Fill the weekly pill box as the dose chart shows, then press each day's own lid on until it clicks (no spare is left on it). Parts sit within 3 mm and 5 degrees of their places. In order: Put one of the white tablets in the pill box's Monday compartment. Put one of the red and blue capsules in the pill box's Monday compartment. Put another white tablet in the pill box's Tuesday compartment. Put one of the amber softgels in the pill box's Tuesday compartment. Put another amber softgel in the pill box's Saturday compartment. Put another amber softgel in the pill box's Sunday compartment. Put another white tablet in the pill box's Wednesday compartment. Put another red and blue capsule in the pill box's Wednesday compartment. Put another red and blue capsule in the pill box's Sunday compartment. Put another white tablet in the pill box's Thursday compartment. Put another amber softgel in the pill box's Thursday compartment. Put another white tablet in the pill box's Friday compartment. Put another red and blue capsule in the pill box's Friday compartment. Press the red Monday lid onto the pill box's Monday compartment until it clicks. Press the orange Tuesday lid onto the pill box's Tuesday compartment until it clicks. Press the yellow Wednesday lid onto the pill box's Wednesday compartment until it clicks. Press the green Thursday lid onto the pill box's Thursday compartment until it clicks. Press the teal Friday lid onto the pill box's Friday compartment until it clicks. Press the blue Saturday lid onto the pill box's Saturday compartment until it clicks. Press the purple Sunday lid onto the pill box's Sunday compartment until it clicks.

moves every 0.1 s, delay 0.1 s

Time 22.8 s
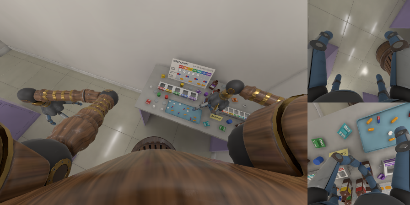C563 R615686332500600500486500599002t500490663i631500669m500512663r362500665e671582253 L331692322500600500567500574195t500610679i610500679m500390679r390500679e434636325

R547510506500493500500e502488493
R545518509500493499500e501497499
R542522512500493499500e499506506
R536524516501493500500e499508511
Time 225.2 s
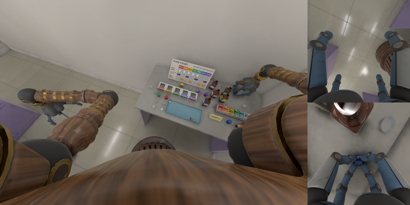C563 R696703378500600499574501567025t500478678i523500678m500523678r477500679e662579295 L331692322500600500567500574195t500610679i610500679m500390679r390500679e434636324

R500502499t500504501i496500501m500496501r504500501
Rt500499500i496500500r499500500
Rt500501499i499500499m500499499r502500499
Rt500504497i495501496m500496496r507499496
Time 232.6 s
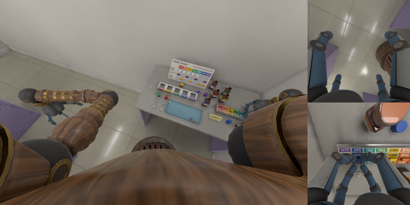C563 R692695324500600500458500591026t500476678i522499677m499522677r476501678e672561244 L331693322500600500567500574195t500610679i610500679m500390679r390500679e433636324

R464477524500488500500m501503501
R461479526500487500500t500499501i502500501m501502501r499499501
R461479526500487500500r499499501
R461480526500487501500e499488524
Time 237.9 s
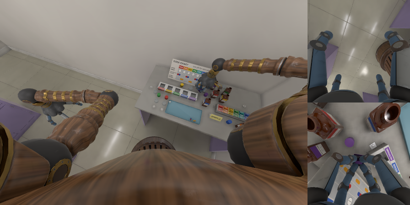C564 R609693381500600500401500517021t500479678i517499678m499519678r484500678e656565309 L332693321500600500567500574195t500610679i610500679m500390679r390500679e434636323

R525470482500506500500e512477478
R528465480500506500500
R529464479500507500500t500506497m503492496
R531467478499508500500
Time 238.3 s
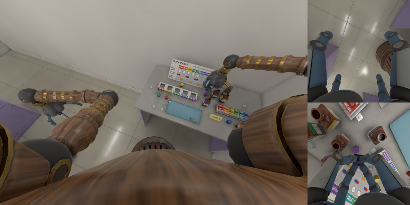C563 R620680374500600500403500526021t500479678i517499678m499519678r484500678e662555298 L331693321500600500567500574195t500610679i610500679m500390679r390500679e434636324

R534473477499509500500e509478470
R537483474499509500500e509482467
R540492472500510500500m503492496r507499497e509491466
R542497471500510500500e508497467
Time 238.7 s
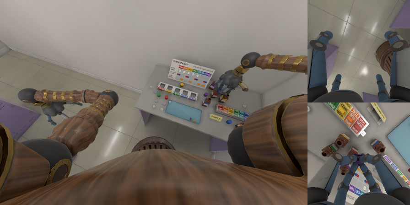C563 R636670364500600500408500539021t500479678i517499678m499519678r484500678e667545283 L332693322500600500567500574195t500610679i610500679m500390679r390500679e434636324

R542499471500510500500e507499467
R542501471499510500500e505499471
R541503471499511499500
R541507472500510499500
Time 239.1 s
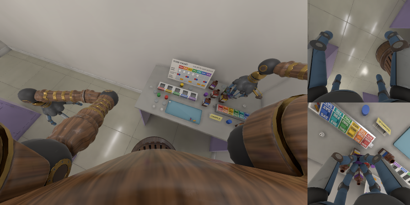C563 R655671352500600499415500553021t500479678i517499678m499519678r484500678e670543267 L331692322500600500567500574195t500610679i610500679m500390679r390500679e434636324

R540511472500510499500
R540514472500510499500e503510477
R539515473500510500500e502510481
R539515473500510500500e502512482
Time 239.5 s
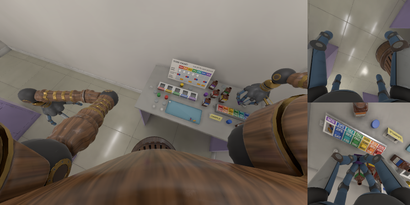C563 R673677340500600499424500565021t500479678i517499678m499519678r484500678e672546255 L331693322500600500567500574195t500610679i610500679m500390679r390500679e434636324

R539515473500509499500e501512481
R539516472500509499500e501515485
R538517473500510499500e501517487
R536517475501509499500e500515487
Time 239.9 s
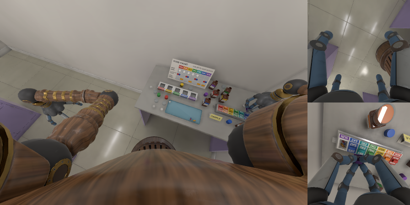C563 R690684328499600499435500576021t500479678i517499678m499519678r484500678e672552246 L331693322500600500567500574195t500610679i610500679m500390679r390500679e434636324

R532519476501508499500t499507497m504492496r507498497e500517490
R524516482500506499500
R516512489500504499500
R507510494
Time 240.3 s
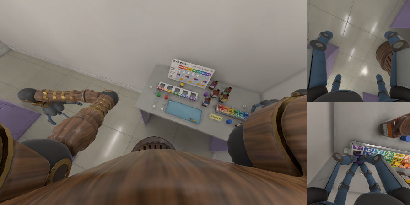C563 R703692320500600500443500582021t500479678i517499678m500519678r484500678e672559241 L331692322500600500567500574195t500610679i610500679m500390679r390500679e433636324

R501507498
R499504499
R499503499
R499502499
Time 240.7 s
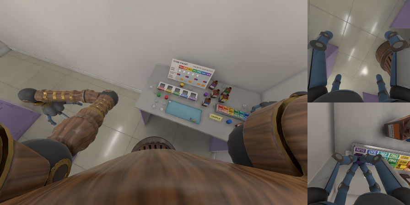C563 R705695319500600500444500583021t500479678i517499678m500519678r484500678e672562241 L331692322500600500567500574195t500610679i610500679m500390679r390500679e433636324

R499501499
R499500499
hold
hold
R498501499500501500500
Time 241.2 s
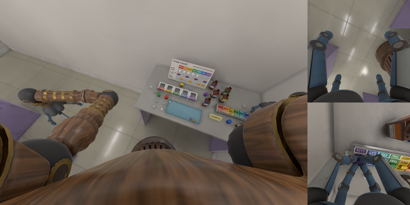C563 R704696319500600500444500583021t500479678i517499678m500519678r484500678e672563241 L331692322500600500567500574195t500610679i610500679m500390679r390500679e433636324

R498504499
R499506499500501500500
R499506499
R499507499e500504505
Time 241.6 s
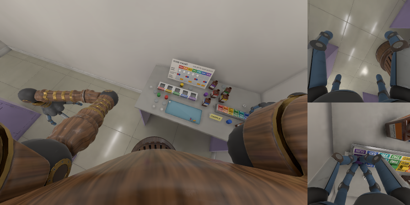C563 R704698319500600500445500584021t500479678i517499678m500519678r484500678e672565242 L331692322500600500567500574195t500610679i610500679m500390679r390500679e434636324

R499510499
R499515499t499507496i491502496r506497496
R498518499t500505497i490501495m500491495r508500495
R498518499
